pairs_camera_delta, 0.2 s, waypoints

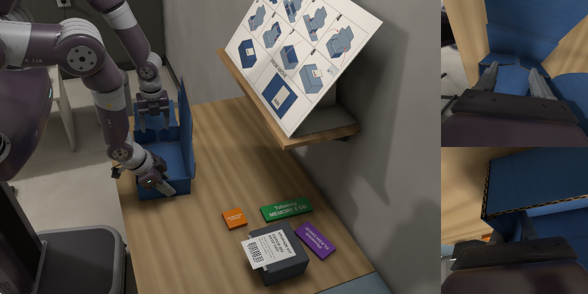R -151 117 1037, 45 55 70, -21 -70 68, 28. L -214 -69 1156, -5 72 69, 97 -14 22, 65. Base. Camera 846, 5 -72 -69

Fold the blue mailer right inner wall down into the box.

R: position x=+1 y=+5 z=-2 rotation rx=-1.2 ry=+0.3 rz=+0.3 grip=-8 | L: position x=-2 y=+5 z=+5 rotation rx=+0.1 ry=-0.2 rz=+0.3 grip=+1 | base forward=+0 left=+0 turn_left=+0.0
